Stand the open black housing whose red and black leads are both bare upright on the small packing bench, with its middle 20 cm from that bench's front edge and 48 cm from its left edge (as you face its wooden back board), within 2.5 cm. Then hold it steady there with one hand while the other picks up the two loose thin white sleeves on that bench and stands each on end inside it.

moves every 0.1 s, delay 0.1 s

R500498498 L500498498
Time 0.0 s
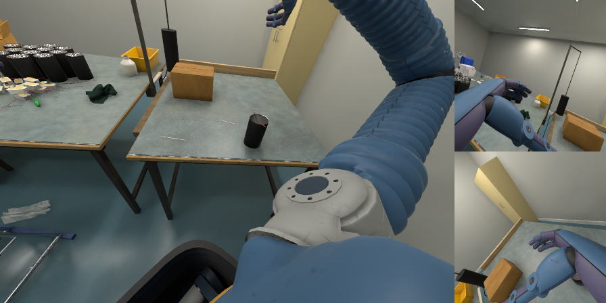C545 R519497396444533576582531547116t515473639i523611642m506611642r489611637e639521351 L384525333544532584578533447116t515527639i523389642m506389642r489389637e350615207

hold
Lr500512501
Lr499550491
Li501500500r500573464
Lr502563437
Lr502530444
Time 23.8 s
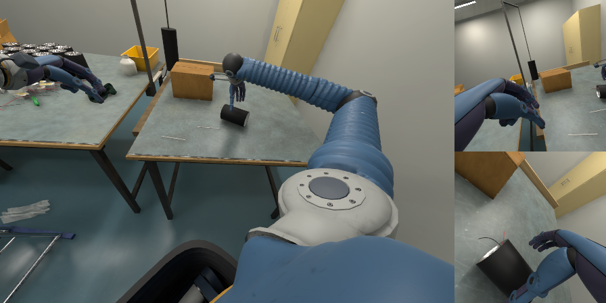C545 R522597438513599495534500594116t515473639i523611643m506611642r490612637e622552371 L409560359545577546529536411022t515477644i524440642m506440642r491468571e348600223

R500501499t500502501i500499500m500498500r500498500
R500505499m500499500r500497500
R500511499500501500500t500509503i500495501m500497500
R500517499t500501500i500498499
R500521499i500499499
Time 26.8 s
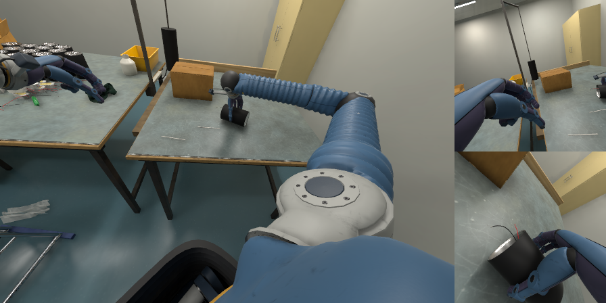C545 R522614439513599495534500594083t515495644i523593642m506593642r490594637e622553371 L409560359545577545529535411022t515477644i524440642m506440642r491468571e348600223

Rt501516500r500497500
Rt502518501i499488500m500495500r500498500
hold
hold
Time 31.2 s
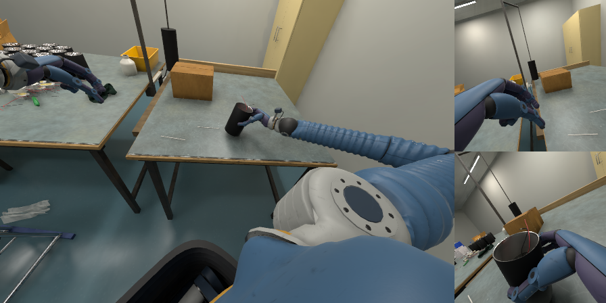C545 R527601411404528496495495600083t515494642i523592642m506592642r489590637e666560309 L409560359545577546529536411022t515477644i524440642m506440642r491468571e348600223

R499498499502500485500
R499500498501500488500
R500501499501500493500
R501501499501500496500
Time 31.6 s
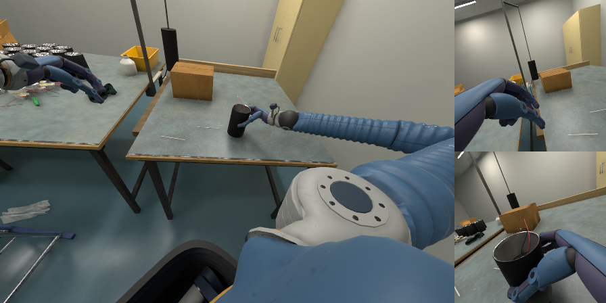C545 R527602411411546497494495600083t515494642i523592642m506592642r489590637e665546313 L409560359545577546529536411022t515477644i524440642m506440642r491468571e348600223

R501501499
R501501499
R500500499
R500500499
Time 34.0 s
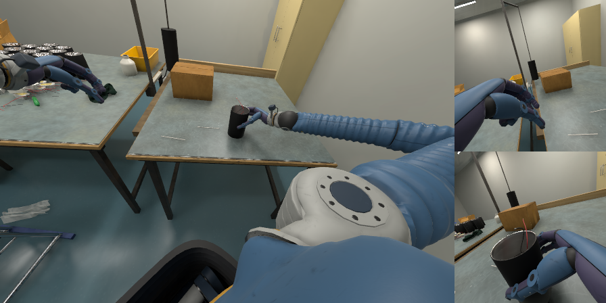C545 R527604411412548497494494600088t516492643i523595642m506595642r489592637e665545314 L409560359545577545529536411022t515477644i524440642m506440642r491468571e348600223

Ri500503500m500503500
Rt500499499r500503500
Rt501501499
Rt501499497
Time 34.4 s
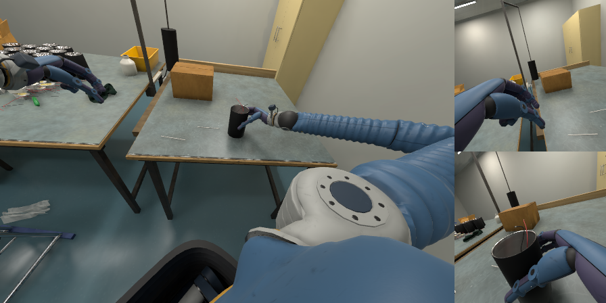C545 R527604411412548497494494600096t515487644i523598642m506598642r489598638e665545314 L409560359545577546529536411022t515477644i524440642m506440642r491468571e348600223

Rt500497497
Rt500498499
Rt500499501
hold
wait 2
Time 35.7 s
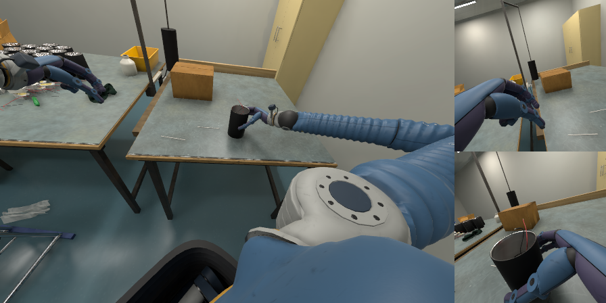C545 R527604411413549497493494600099t515484641i523598642m506598642r489599638e665545314 L409560359545577546529536411022t515477644i524440642m506440642r491468571e348600223

R503502499504501496500
R503503499504501496500
R503502499504501496500
R503501499504501497500
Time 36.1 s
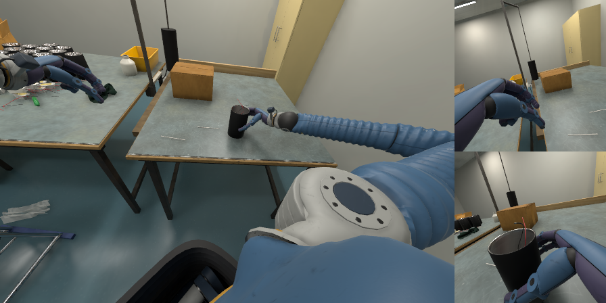C545 R529606412415553501495490599099t515484641i523598642m506598642r489599638e665549312 L409560359545577546529536411022t515477644i524440642m506440642r491468571e348600223

R502501498503501498500e501514497
Re500512499
R500499499501500499500
hold
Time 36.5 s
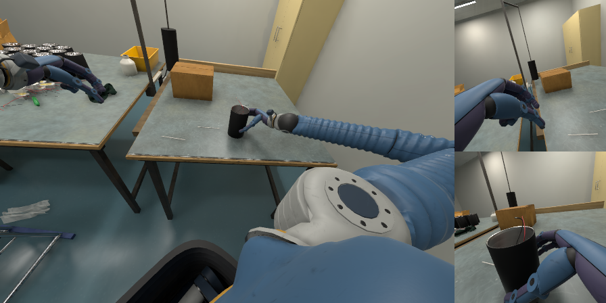C545 R530608412418556505495485599099t515484641i523598642m506598642r489599638e666554310 L409560359545577545529536411022t515477644i524440642m506440642r491468571e348600223

hold
hold
Rt500502500i500497500m500498500r500498500 L503501501499501501500
Rt500504502i500493500m500494500r500495500 L506505505498503503500
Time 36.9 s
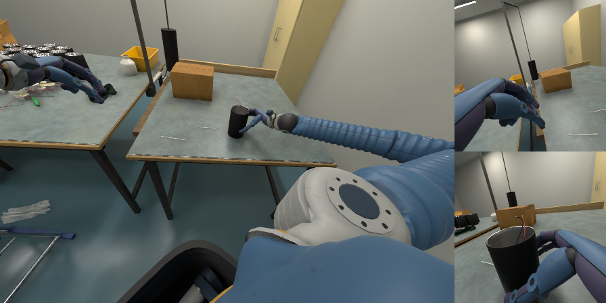C545 R530608412418557505495485599099t515484641i523598642m506598642r489599638e666554310 L409560359545577545529536411022t515477644i524440642m506440642r491468571e348600223

R499498499t500507501i500490500m500491500r500491500 L511510510496505506500
R498498499t500511500i500489500m500489500r500490500 L515515515495507508500
Rt500510500i500500501m500489501r500489500 L519519519494508510500
Rt500503503i500498500m500501500r500495500 L521522522493509511500
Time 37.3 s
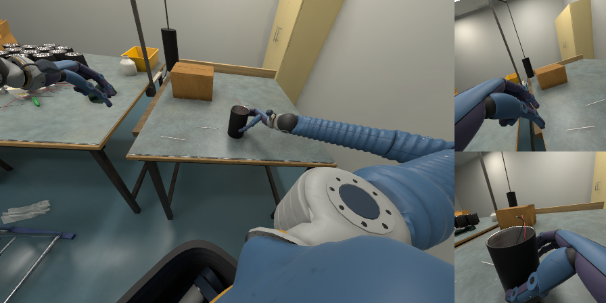C545 R529608412418557505495485599087t515489643i523592642m506591642r489592638e666555310 L412564362542582540522533408022t515477644i524440642m506440642r491468571e349597229

R499497498t500500499i499497500 L523523523492510511500
L522524523492510512500
L522524523492510512500
Rt501504501i500496500m500499500 L523524522492510512500
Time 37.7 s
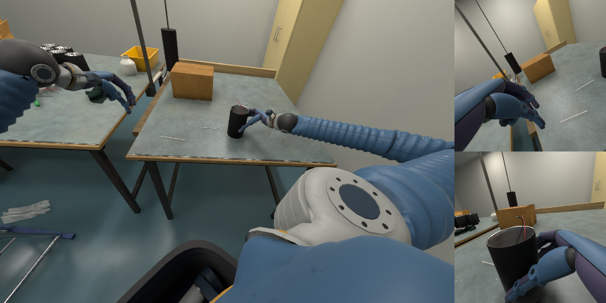C545 R529608412418557505495485599091t514485641i523593642m506590642r489585637e666555310 L422577373531592523502523403022t515477644i524440642m506440642r491468571e354591241

L523524522492510511500
L523524522493509511500
L521525521494508510500e520487531
L518526518494508509500
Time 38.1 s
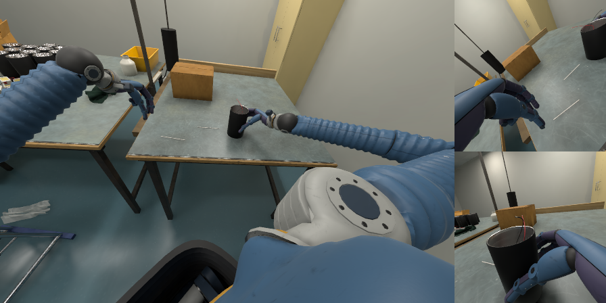C545 R529608412418557505495485599092t515485641i523593642m506590642r489585637e666555310 L431589382517598507484510402022t515477644i524440642m506440642r491468571e361585255

L514527513496506507500
L511528509497504506500
L508529507498503504500
L506528506499503503500
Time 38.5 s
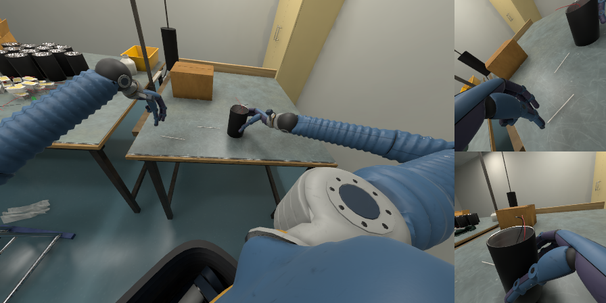C545 R529608411418557505495485599092t515485641i523593642m506590642r489585637e666555309 L437601388506600499474500403022t515477644i524440642m506440642r491468571e368583263

L505526504499502502500
L505522503499501502500
L504515502
L502509501500501501500
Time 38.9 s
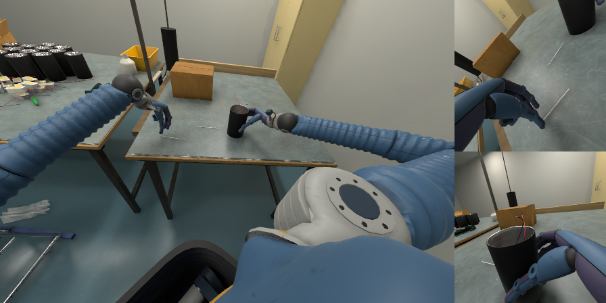C545 R529608411418557505495485599092t515485641i523593642m506590642r489585637e666555309 L439613390502600496471497404022t515477644i524440642m506440642r491468571e372588265

hold
hold
hold
hold
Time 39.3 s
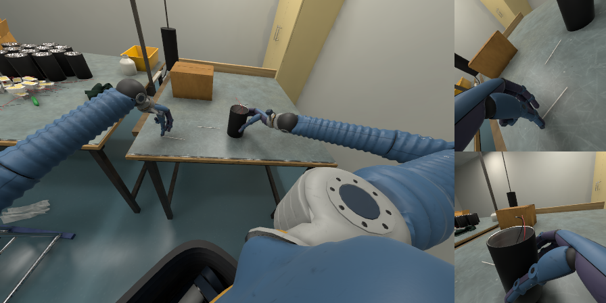C545 R529608411418557505495485599092t515485641i523593642m506590642r489585637e666555309 L439616391501600496470497405022t515477644i524440642m506440642r491468571e372589266

hold
L501497498
hold
L500497498
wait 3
L500500499
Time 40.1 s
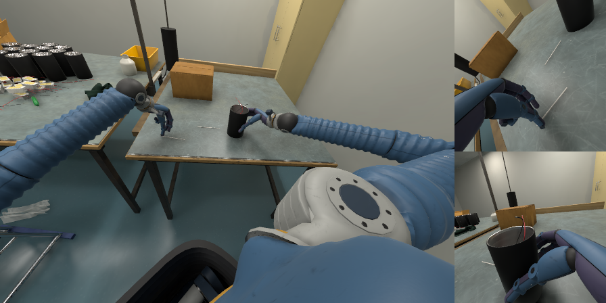C545 R529608411418557505495485599092t515485641i523593642m506590642r489585637e666555309 L439615391501600496470497405022t515477644i524440642m506440642r491468571e372589266

L500502499
L500503498
L500503498
L500503499
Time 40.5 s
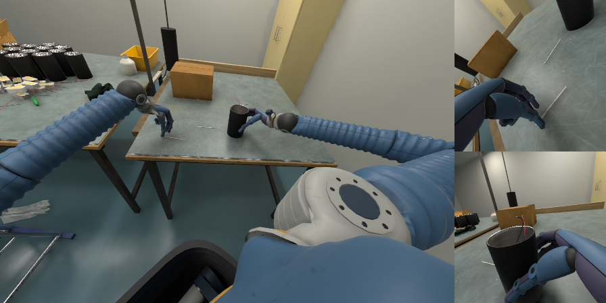C545 R529608411418557505495485599092t515485641i523593642m506590642r489585637e666555309 L439617391501600496470497405022t515477644i524440642m506440642r491468571e372589265

L500502499500499500500
L500502499
L500503499
L500503499e502500502
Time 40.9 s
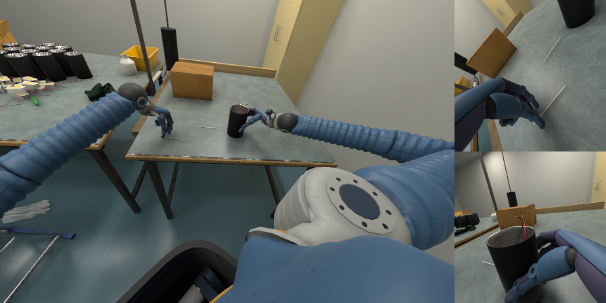C545 R529608411418557505495485599092t515485641i523593642m506590642r489585637e666555309 L439619391501600496471497404022t515477644i524440642m506440642r491468571e372591265

L500501498
L500501498
L500502498
L500502499
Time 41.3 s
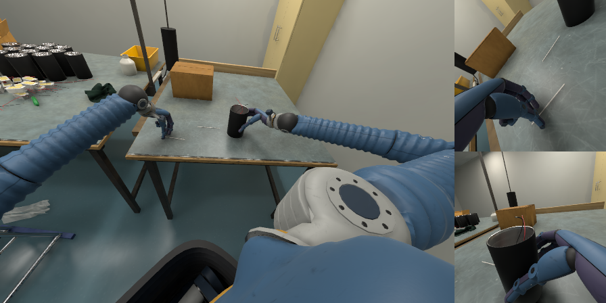C545 R529608411418557505495485599092t515485641i523593642m506590642r489585637e666555309 L439621391501600496471497404022t515477644i524440642m506440642r491468571e372591265

L500501499
L500501499
L500498499
hold
Lt501500500
hold
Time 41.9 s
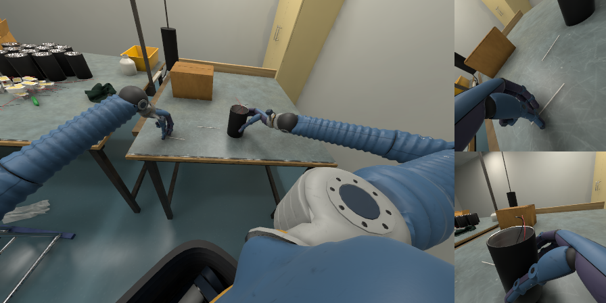C545 R529608411418557505495485599092t515485641i523593642m506590642r489585637e666555309 L439621391501600496471497404022t515477644i523440642m506440642r491468571e372591265

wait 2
L500499498i500501500
L500502498t500496500i500504500m500504500
L500505499t500495500i500505500m500505500
L500506499i500505500m500505500
Lt500495500i500505500m500505500
Lt500495500i500505500m500505500
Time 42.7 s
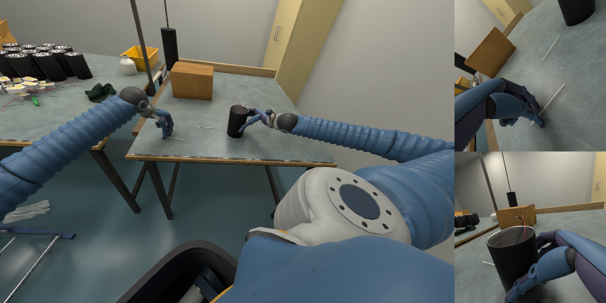C545 R529608412418557505495485599092t515485641i523593642m506590642r489585637e666555310 L439622391502600497471497404016t515475644i524443642m506445642r491468571e372592265

Li500505500m500505500
Lt500495499i500505500m500505500
Lm500505500
Lt500495499i500504500m500504500
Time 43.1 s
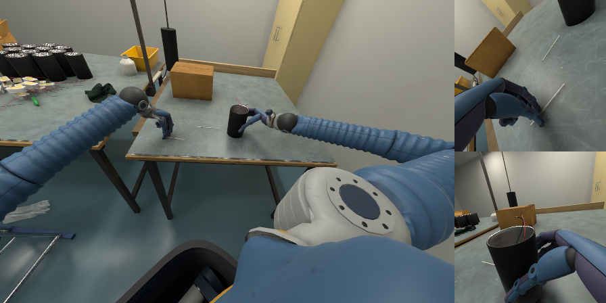C545 R529608412418557505495485599092t515485641i523593642m506590642r489585637e666555310 L439622391502600497471497404007t515472644i524449642m506452642r491468571e372592265

Lt500495499i500504500
Lt500495500i500504501
Lt500495500i500504501
Lt500495500
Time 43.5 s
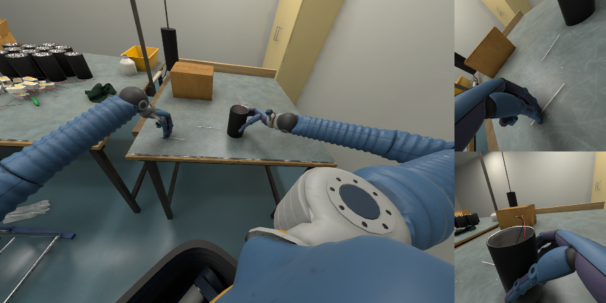C545 R529608412418557505495485599092t515485641i523593642m506590642r489585637e666555310 L439622391502600497471497404000t515468644i524453642m506455642r491468571e372592265

Lt500499500i499500500
Lt500496500i499500499m500501499r500500498
Lr500500496
Lt501496500i500501500m500501500
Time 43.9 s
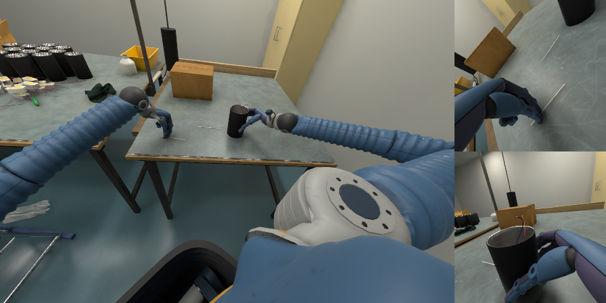C545 R529608412418557505495485599092t515485641i523593642m506590642r489585637e666555310 L439622391502600497471497404000t514467644i523453641m506455641r491468570e372592265

L499503498r500499496
L499502498t501497500
L499500498i500501500
L499497498t500498500
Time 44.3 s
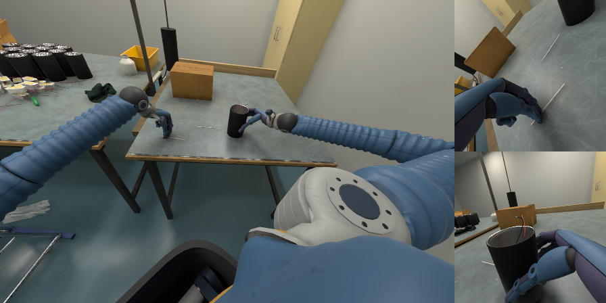C545 R529608412418557505495485599092t515485641i523593642m506590642r489585637e666555310 L439622391501600496471497404000t515467644i524453642m506455642r491467565e372592265

L500491498
L500486498t500498500r500500501
L500482498
L500481499
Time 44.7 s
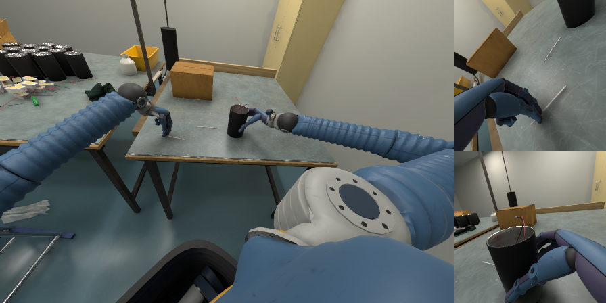C545 R529608411418557505495485599092t515485641i523593642m506590642r489585637e666554309 L439618391501600496471497404000t515466644i524454642m506455642r491467565e372590265

L500483499
L500486499
L500490499
L500493499
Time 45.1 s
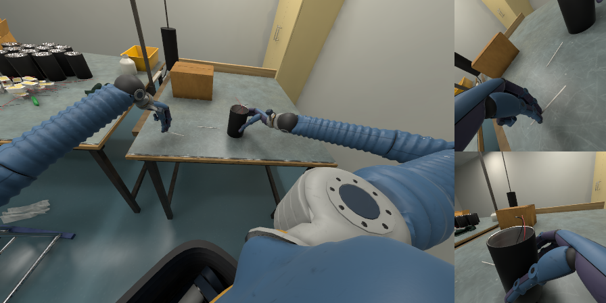C545 R529608411418557505495485599092t515485641i523593642m506590642r489585637e666555309 L439612391501600496471497404000t515466644i524454642m506455642r491467566e372587266

L500496499
hold
hold
L502494498501502501500
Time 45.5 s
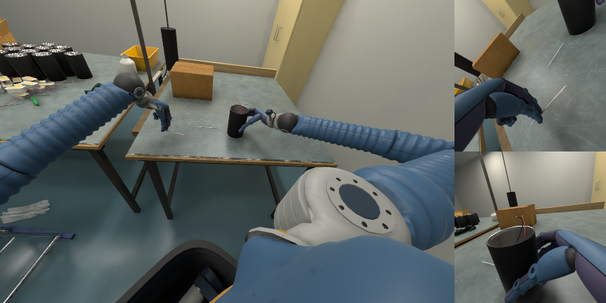C545 R529608411418557505495485599092t515485641i523593642m506590642r489585637e666555309 L439611391501600496471497404000t515466644i524454642m506455642r491467566e372586266

L503489498503503502500
L505482498506505503500
L507476498508508505500e498489502
L509470498510510507500e497485502
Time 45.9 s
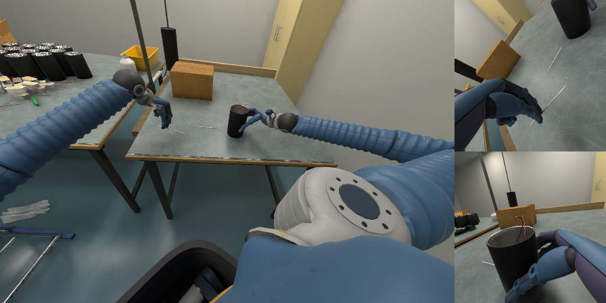C545 R529608411418557505495485599092t515485641i523593642m506590642r489585637e666555309 L441606391498600502465501406000t515466644i524454642m506455642r491467566e371585266

L510467498511511507500e497485502
L511466498512512507500
L511466498512512508500
L511467498512511508500
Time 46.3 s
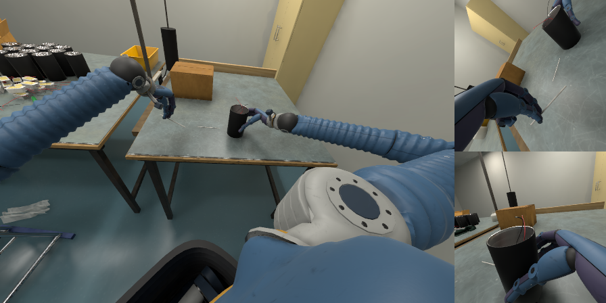C545 R529608411418557505495485599092t515485641i523593642m506590642r489585637e666555309 L445592392488597520449512415000t515466644i524454642m506455642r491467566e369578266

L513470498512511508500m500502499
L515473499512512508500
L517476499512512508500
L518478499512512507500
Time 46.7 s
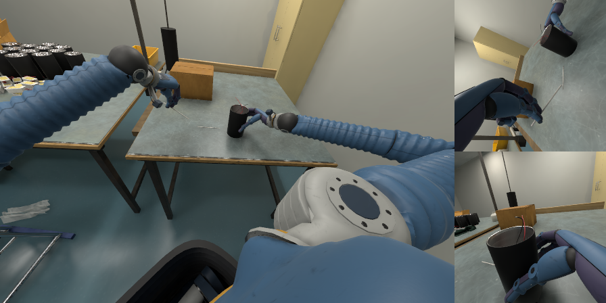C545 R529608411418557505495485599092t515485641i523593642m506590642r489585637e666555309 L449581392482591537436518425000t515466644i524454642m506455642r491467566e368573266

L518480500512512507500
L518480500512512508500
L518480499513512508500e502492503
L517480499513512508500
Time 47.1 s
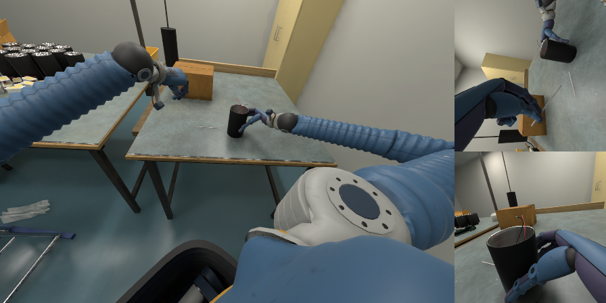C545 R529608411418557505495485599092t515485641i523593642m506590642r489585637e666555309 L458571394481579558420521444000t515466644i524454642m506455642r491467566e368571267

L517480500512512508500
L517481501512511507500
L517480500512511507500
L518481500512512508500
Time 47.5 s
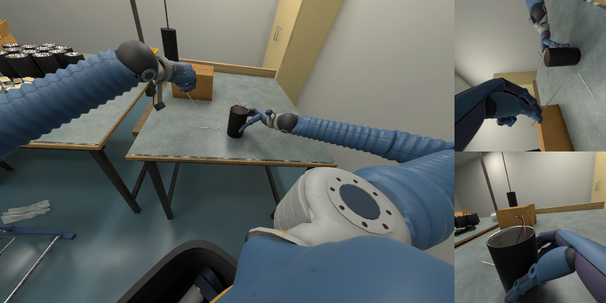C545 R529608411418557505495485599092t515485641i523593642m506590642r489585637e666555309 L465563396484565575409520463000t515466644i524454642m506455642r491467566e368567267

L520482501512512508500
L523487501512512508500
L527492502512512508500
L533498503512512508500e511489512
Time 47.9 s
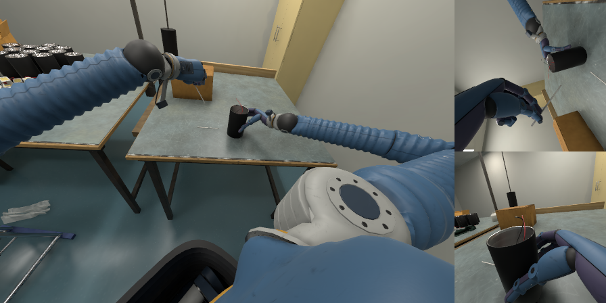C545 R529608411418557505495485599092t515485641i523593642m506590642r489585637e666555310 L475556397491549587402513483000t515466644i524454642m506455642r491467566e368563269

L537501504512512507500e510474512
L539504505512512507500e512462513
L539505505512512508500e515466514
L539506505512512508500e519478516
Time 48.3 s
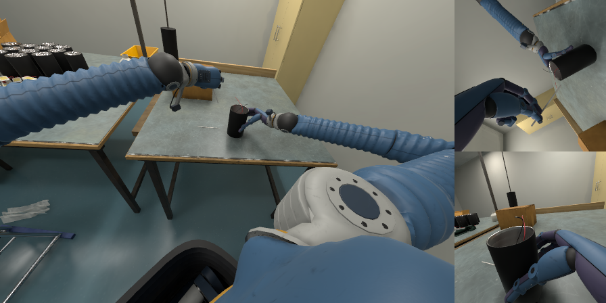C545 R529608411418557505495485599092t515485641i523593642m506590642r489585637e666555309 L492557400503532595400503502000t515466644i524454642m506455642r491467566e372553273

L538506505512512508500
L535504504511511507500
L530504503509509506500e521487515
L521502502506506504500e516491511
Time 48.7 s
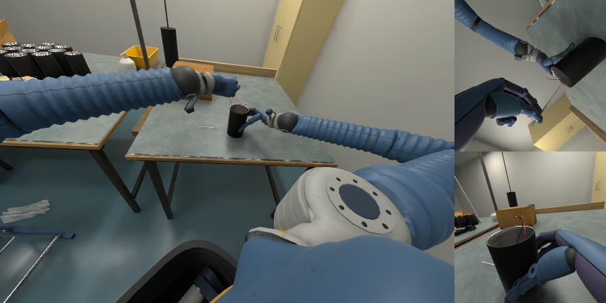C545 R529608411418557505495485599092t515485641i523593642m506590642r489585637e666555309 L508559403516516597402491518000t515466644i524454642m506455642r491467566e380545279

L513500501504504503500e512492508
L506499499e508492505
L502499498501501500500e505494503
Le505496503
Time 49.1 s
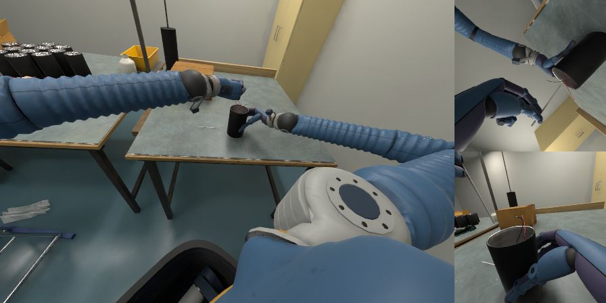C545 R529608411418557505495485599092t515485641i523593642m506590642r489585637e666555309 L513559404520512597403486522000t515466644i524454642m506455642r491467566e384543282

hold
L501498499
L501500499500501502500
L501501500500501504500
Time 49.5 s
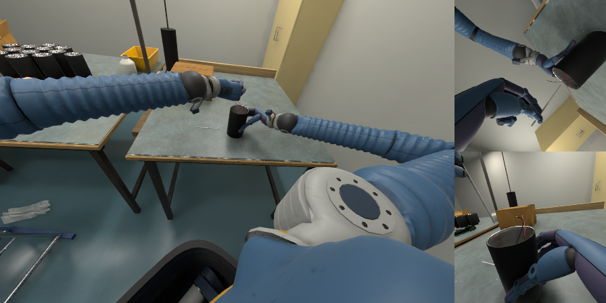C545 R529608411418557505495485599092t515485641i523593642m506590642r489585637e665555309 L513560404521512597404486522000t515466644i524454642m506455642r491467566e384543282

L501503500500501506500
L500509500499501506500
L500513500499501505500
L500518500499501504500
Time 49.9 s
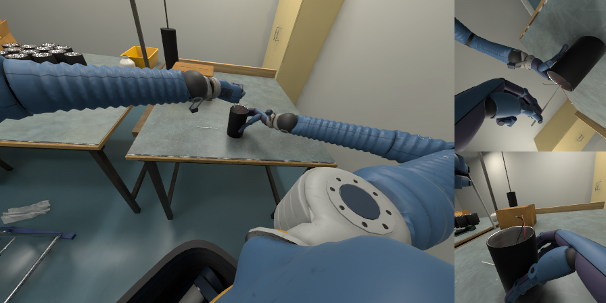C545 R528608411418557505495485599092t515485641i523593642m506590642r489585637e665555309 L513563405521514597405478524000t515466644i524454642m506455642r491467566e386532282

L500521499500501503500
L500521498
L500520498
L500516498
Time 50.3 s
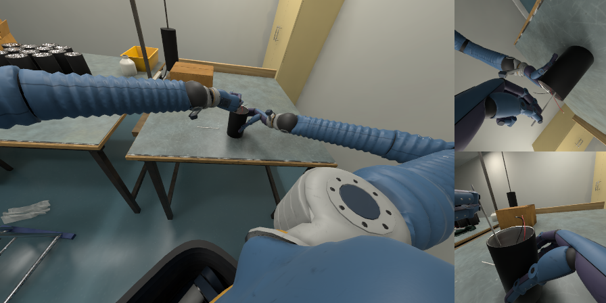C545 R528608411418557505495485599092t515485641i523593642m506590642r489585637e665555309 L513572405522515596406475525000t515466644i524454642m506455642r491467566e387534283

L500512498
L500508498e504512504
L500504499e503509503
L500502499e505504504
